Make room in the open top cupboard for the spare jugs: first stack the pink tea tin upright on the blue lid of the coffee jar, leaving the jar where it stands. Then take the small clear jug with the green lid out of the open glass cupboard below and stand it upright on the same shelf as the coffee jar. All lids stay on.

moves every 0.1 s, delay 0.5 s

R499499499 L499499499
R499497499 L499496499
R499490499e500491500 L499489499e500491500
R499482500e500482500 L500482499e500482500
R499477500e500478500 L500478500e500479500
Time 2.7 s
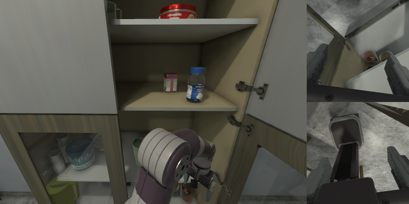C521 R598642257500600500570500429094e558544218 L547640340499600500429500571094e506548299

R499479499e500480500 L499480500e500480500
R500484499e502481502 L499483499e501481501
R500492499e502489502 L499492499e501489501
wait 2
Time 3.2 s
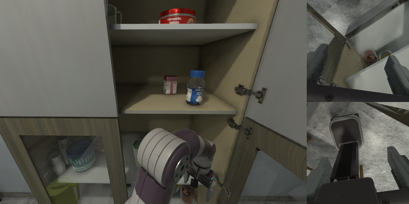C521 R598641257500600500570500429094e558545217 L548640340499600500429500571094e506548299

hold
hold
L502494500503496497500
L506488502506492493500
L510482503508489489500
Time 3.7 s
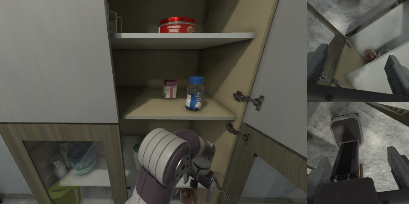C521 R598642257500600500570500429094e558544218 L547641340499600500429500571094e506548299

L513477504509486486500
L514474505510484483500
L514472506510484481500
L514471505509484480500
L514471506508484480500
L513470507506485479500
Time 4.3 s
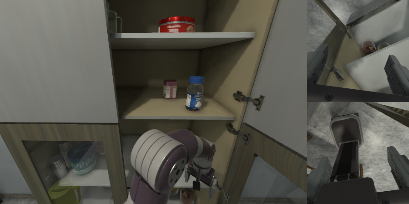C521 R598642257500600500570500429094e558544218 L550636341508599508422501563094e502546295

L512470507505486478500
L511470507505487477500
L510469507505487476500
L508468508504488476500
L507468508503489476500
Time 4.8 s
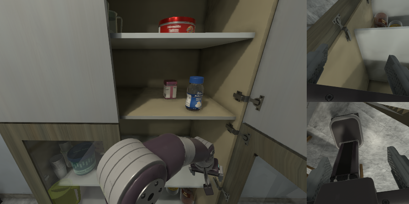C521 R598642257500600500570500429094e558544218 L559621345536588533410523538094e491544284

L506471507502491477500
L505473507502492479500
L503474507501493479500
L503470508501493477500
L502467508501493474500
